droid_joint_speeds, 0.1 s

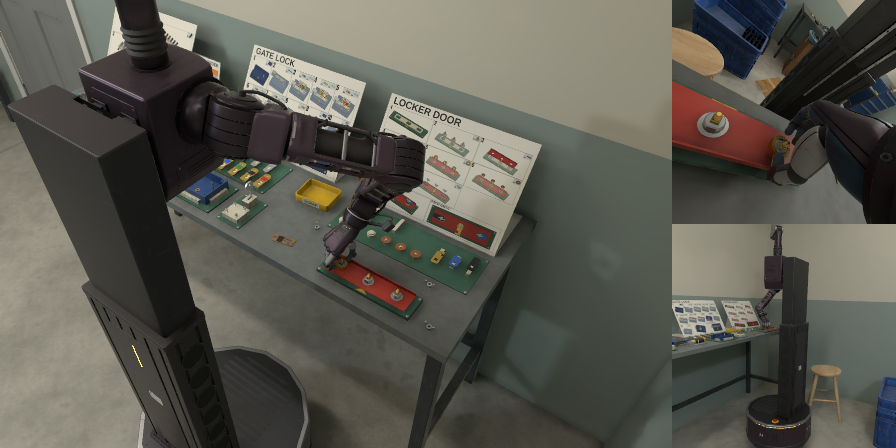R joints 65 46 -123 88 109 -60 -133, 289 -226 825, 0 0 -100, -95 30 0, 18, tips 14 18 90, 14 60 91, 5 37 62, -8 34 54, -18 33 49. Torso joints 808. Base. Camera -445 -742 1803, 59 43 -68, 59 -81 0

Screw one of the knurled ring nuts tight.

[0.18, -0.47, -0.41, 0.28, -0.86, -0.36, -0.58, 0.78, 0.000, 0.000, 0.000, 0.000, 0.000, 0.000, 0.000, 0.000, 0.000, 0.000, 0.000, 0.000, 0.000, 0.000, 0.000, 0.000, 0.000, 0.000, 0.00]
